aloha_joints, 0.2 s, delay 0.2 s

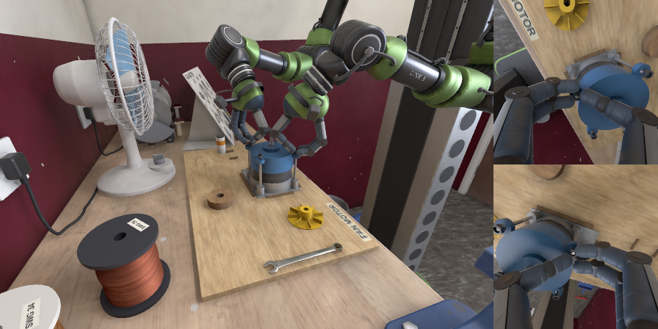R joints -20 24 81 44 -102 99, 545 36 111, -2 4 -100, 38 -93 -4, 1, tips 0 -12 129, 12 8 131, -12 3 130. L joints -8 -10 121 15 -69 161, 466 138 109, 8 -5 -100, 89 -45 9, 3, tips 0 14 129, 12 -4 131, -12 -8 131. Torso joints 749. Base. Camera 722 562 322, -27 -86 -44, -95 32 -3
[-0.135, -0.169, 2.118, 0.255, -1.200, 2.815, 0.02, 0.000, 0.014, 0.129, 0.012, -0.004, 0.131, -0.012, -0.008, 0.131, -0.354, 0.412, 1.413, 0.761, -1.778, 1.720, 0.01, 0.000, -0.012, 0.129, 0.012, 0.008, 0.131, -0.012, 0.003, 0.130, 0.749, 0.000, 0.000, 0.000]

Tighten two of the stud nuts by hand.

[-0.015, -0.073, 2.023, 0.670, -1.496, 2.209, 0.00, 0.000, 0.010, 0.127, 0.012, -0.001, 0.129, -0.012, -0.005, 0.129, -0.388, 0.292, 1.592, 0.598, -1.437, 2.224, 0.00, 0.000, -0.009, 0.127, 0.012, 0.005, 0.129, -0.012, 0.001, 0.129, 0.749, 0.000, 0.000, 0.000]
